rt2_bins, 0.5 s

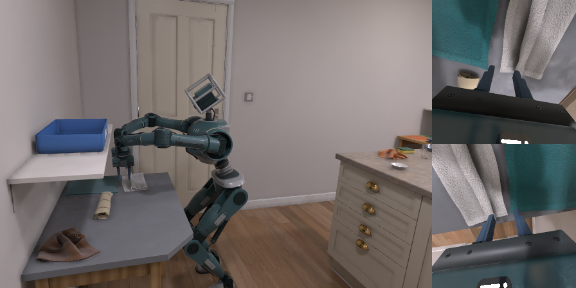R 531 -140 833, -1 2 -100, 100 -2 -1, 40. L 525 58 832, -3 1 -100, -100 3 3, 41. Base. Camera 567 1673 1426, -32 -92 -24, -95 32 4

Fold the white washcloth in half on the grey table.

0 122 132 123 127 125 130 128 122 124 124 127 126 130 129 128 128 128
